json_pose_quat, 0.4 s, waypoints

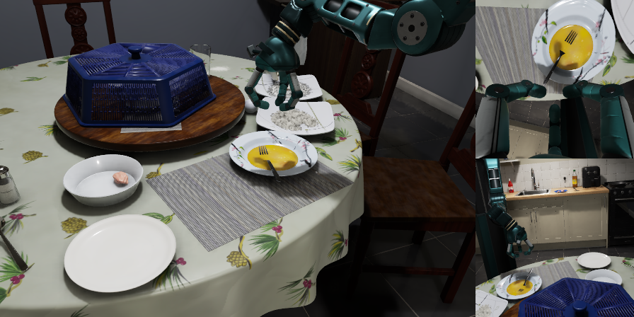R 491 -143 172, -7 12 -99, -84 -54 0, 30, tips 0 -24 137, 20 12 137, -20 12 136. Camera 225 662 549, 35 -78 -52, -91 -42 2
{"arm": {"position": [0.491, -0.143, 0.172], "rotation": [0.035, -0.876, 0.477, 0.062], "gripper": 0.030, "thumb": [0.000, -0.024, 0.137], "index": [0.020, 0.012, 0.137], "middle": [-0.020, 0.012, 0.136]}}

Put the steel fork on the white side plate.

{"arm": {"position": [0.491, -0.144, 0.075], "rotation": [0.034, -0.876, 0.477, 0.060], "middle": [-0.021, 0.012, 0.137]}}
